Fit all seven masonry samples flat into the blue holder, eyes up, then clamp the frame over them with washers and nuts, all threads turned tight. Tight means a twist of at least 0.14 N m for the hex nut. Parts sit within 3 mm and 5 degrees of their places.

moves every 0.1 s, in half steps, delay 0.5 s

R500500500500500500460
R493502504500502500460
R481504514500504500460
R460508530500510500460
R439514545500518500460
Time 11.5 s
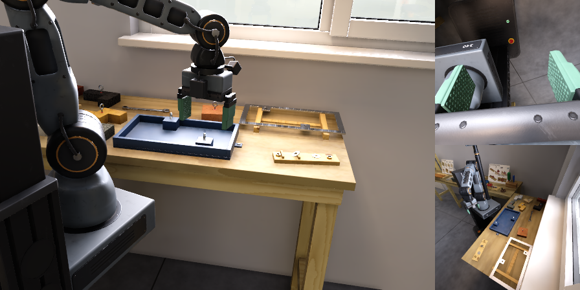C525 R494585458500600500590500457094e417513432

R422518556500526500460
R412520562501534502460
R409520566501538502500
R409520566501540502500
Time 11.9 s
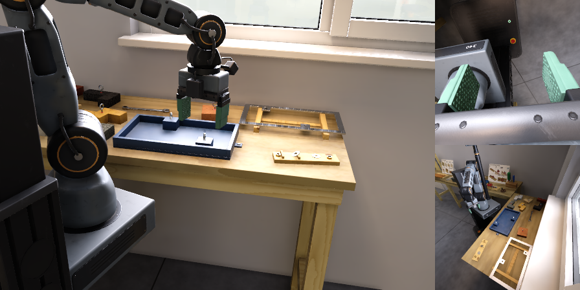C525 R491586460500600500589500455077e416513431

R409520566503544501500
R409520566503546501500
R408522565501548502500
R408522567501548502500
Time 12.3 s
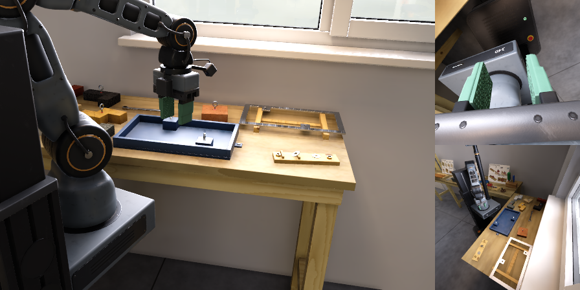C525 R474590473500600499578500437041e412515423

R408520567501548502500
R408520567501548502500
R409522566502546503500
R408522567502546503500
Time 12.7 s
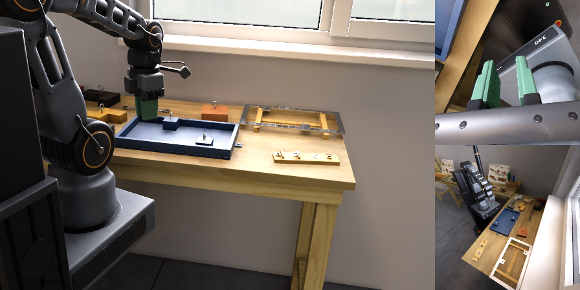C525 R454594487501600500553499415023e418515415

R408520567501542502500
R408520565501538502500
R412522562501534502500
R416522562501530502500
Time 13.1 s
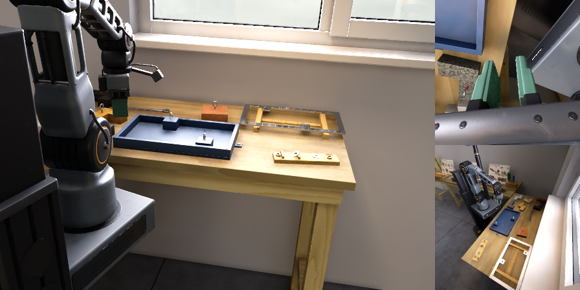C525 R434599501501600499520499402023e429513424

R434520549501522502500
R456516532503512501500
R477510517503506501500
hold
